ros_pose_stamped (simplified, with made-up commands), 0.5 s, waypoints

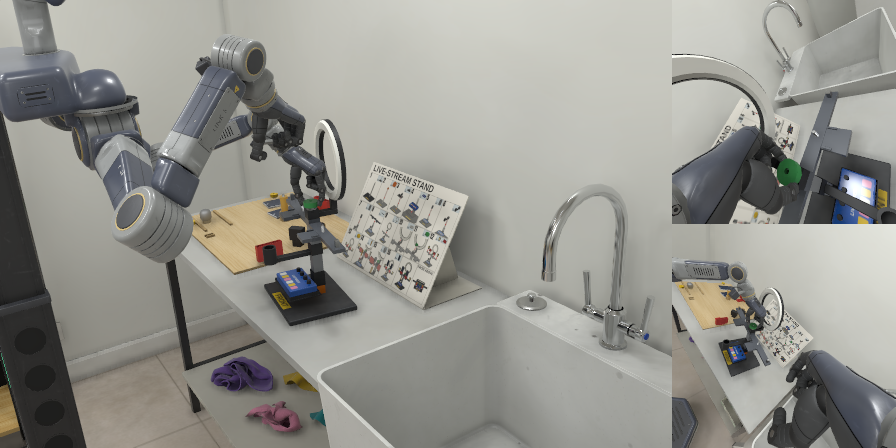R 347 -332 492, -7 16 -98, 91 42 0, 23, tips 16 20 107, 17 74 107, 6 43 74, -10 40 66, -22 39 59. L 581 -15 269, 0 -1 -100, -63 78 0, 17, tips 16 -25 124, 15 -69 125, 7 -45 63, -10 -43 56, -22 -42 51. Base. Camera -167 -1476 828, 45 82 -36, 86 -51 -8
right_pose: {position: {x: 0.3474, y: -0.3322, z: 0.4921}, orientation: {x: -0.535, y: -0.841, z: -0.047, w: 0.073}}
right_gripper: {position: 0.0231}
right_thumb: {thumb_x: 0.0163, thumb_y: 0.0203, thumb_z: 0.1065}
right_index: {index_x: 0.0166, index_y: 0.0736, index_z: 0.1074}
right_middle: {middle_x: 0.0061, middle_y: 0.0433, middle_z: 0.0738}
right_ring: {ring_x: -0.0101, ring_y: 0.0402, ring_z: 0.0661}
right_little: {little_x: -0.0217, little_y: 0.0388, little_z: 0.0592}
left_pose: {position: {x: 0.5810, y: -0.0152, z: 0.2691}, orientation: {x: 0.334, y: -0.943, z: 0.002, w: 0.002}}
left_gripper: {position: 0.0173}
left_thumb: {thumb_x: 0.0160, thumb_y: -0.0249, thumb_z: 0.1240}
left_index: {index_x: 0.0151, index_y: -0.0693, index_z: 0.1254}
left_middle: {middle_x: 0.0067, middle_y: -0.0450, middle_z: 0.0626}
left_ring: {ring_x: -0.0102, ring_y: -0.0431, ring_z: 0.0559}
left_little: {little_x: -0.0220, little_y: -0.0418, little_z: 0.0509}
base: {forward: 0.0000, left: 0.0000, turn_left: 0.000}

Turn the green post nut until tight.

right_pose: {position: {x: 0.3469, y: -0.3323, z: 0.4922}, orientation: {x: -0.535, y: -0.841, z: -0.046, w: 0.073}}
right_gripper: {position: 0.0228}
right_thumb: {thumb_x: 0.0165, thumb_y: 0.0207, thumb_z: 0.1066}
right_index: {index_x: 0.0166, index_y: 0.0737, index_z: 0.1074}
right_middle: {middle_x: 0.0061, middle_y: 0.0436, middle_z: 0.0735}
right_ring: {ring_x: -0.0101, ring_y: 0.0402, ring_z: 0.0658}
right_little: {little_x: -0.0215, little_y: 0.0389, little_z: 0.0587}
left_pose: {position: {x: 0.5807, y: -0.0150, z: 0.2695}, orientation: {x: 0.266, y: -0.964, z: 0.001, w: 0.003}}
left_gripper: {position: 0.0026}
left_thumb: {thumb_x: 0.0110, thumb_y: -0.0399, thumb_z: 0.1200}
left_index: {index_x: 0.0186, index_y: -0.0503, index_z: 0.1203}
left_middle: {middle_x: 0.0068, middle_y: -0.0443, middle_z: 0.0632}
left_ring: {ring_x: -0.0108, ring_y: -0.0427, ring_z: 0.0555}
left_little: {little_x: -0.0215, little_y: -0.0415, little_z: 0.0511}
base: {forward: 0.0001, left: 0.0000, turn_left: 0.000}
